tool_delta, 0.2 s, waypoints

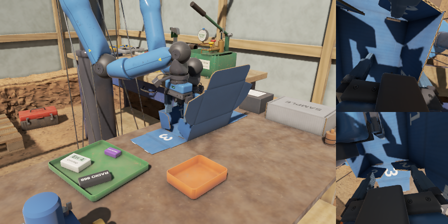R 34 349 888, -2 100 4, 64 4 -77, 94. L 65 422 1000, -15 98 -8, -63 -3 78, 94. Base. Camera 440, 0 36 93, 100 0 0

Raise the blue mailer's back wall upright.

R499490517499499499500 L499500508496500499500 B500500500
